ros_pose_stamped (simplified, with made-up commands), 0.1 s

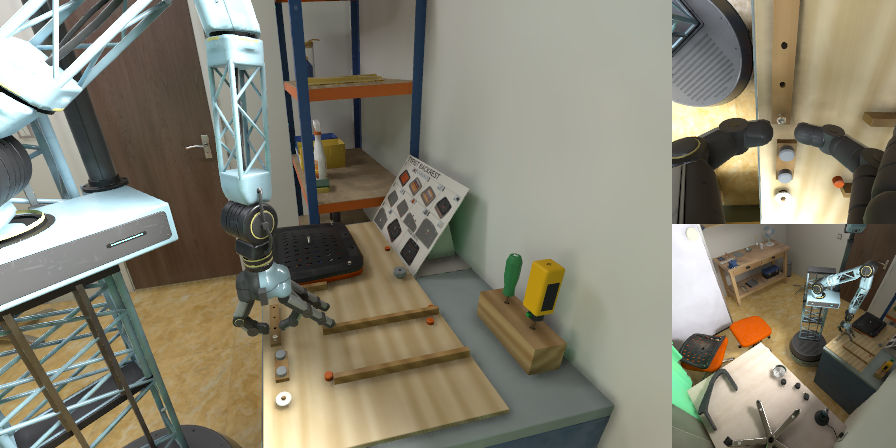R 289 338 51, 3 4 -100, 63 78 4, 20, tips 0 -23 158, 30 123 159, 0 21 160, -30 124 157. Base. Camera 798 -8 588, -60 68 -43, 77 64 -5
pose: {position: {x: 0.2890, y: 0.3375, z: 0.0509}, orientation: {x: 0.334, y: 0.942, z: 0.022, w: 0.006}}
gripper: {position: 0.0203}
thumb: {thumb_x: 0.0000, thumb_y: -0.0231, thumb_z: 0.1580}
index: {index_x: 0.0303, index_y: 0.1227, index_z: 0.1588}
middle: {middle_x: 0.0000, middle_y: 0.0206, middle_z: 0.1603}
ring: {ring_x: -0.0303, ring_y: 0.1244, ring_z: 0.1573}
base: {forward: 0.0000, left: 0.0000, turn_left: 0.000}

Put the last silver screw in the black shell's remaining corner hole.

pose: {position: {x: 0.2890, y: 0.3379, z: 0.0387}, orientation: {x: 0.334, y: 0.942, z: 0.022, w: 0.007}}
gripper: {position: 0.0206}
thumb: {thumb_x: 0.0000, thumb_y: -0.0233, thumb_z: 0.1580}
index: {index_x: 0.0303, index_y: 0.1253, index_z: 0.1563}
middle: {middle_x: 0.0000, middle_y: 0.0198, middle_z: 0.1602}
ring: {ring_x: -0.0303, ring_y: 0.1245, ring_z: 0.1575}
base: {forward: 0.0000, left: 0.0001, turn_left: 0.000}
